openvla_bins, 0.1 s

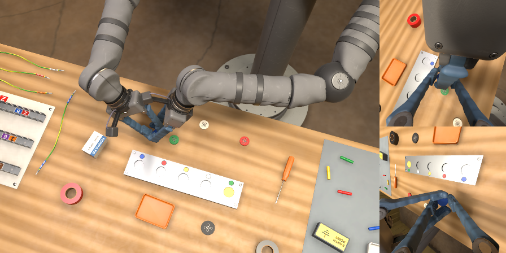R -103 14 1137, 48 51 72, -87 22 43, 28. L -101 14 1137, -47 46 75, 6 -83 55, 29. Camera 1147, -1 -36 -93

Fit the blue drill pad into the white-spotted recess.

128 128 128 128 128 128 127 128 128 128 128 128 128 51
